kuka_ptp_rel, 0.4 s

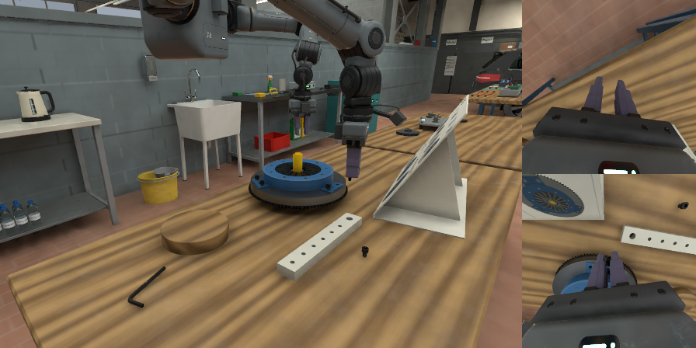R joints 91 41 -120 81 -61 5 -40, 536 -327 977, 0 0 -100, -16 -99 0, 11. L joints 88 28 -116 115 -66 -12 107, 365 122 977, -1 0 -100, 92 38 -1, 25. Torso joints 562. Base. Camera 484 -1049 1218, -22 92 -33, 97 23 -2

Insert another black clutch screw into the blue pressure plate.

R: PTP_REL {A1 -1.82, A2 -2.69, A3 0.59, A4 6.19, A5 1.13, A6 -4.54, A7 0.06}
R: GRIP(0.4)
L: PTP_REL {A1 -0.03, A2 -0.08, A3 0.02, A4 -0.05, A5 0.02, A6 0.00, A7 0.03}
